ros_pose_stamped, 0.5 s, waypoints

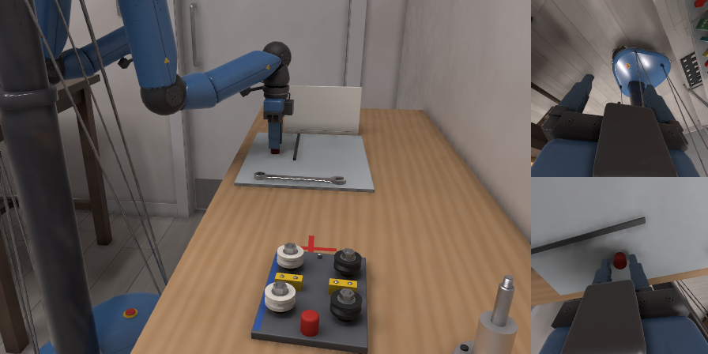R 436 -192 41, 0 0 -100, -72 -69 0, 35. L 276 250 87, 0 0 -100, 0 -100 0, 94. Base. Camera -268 -1132 427, 54 75 -38, 81 -58 0
right_pose: {position: {x: 0.4357, y: -0.1922, z: 0.0415}, orientation: {x: -0.919, y: 0.394, z: 0.001, w: 0.000}}
right_gripper: {position: 0.0347}
left_pose: {position: {x: 0.2763, y: 0.2499, z: 0.0870}, orientation: {x: -1.000, y: 0.000, z: 0.000, w: 0.000}}
left_gripper: {position: 0.0940}
base: {forward: 0.0000, left: 0.0000, turn_left: 0.000}

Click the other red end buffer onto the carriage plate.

right_pose: {position: {x: 0.4357, y: -0.1922, z: 0.0315}, orientation: {x: -0.921, y: 0.390, z: -0.002, w: 0.001}}
right_gripper: {position: 0.0000}
left_pose: {position: {x: 0.2765, y: 0.2502, z: 0.0872}, orientation: {x: -1.000, y: 0.000, z: 0.000, w: 0.000}}
base: {forward: 0.0002, left: 0.0002, turn_left: 0.000}
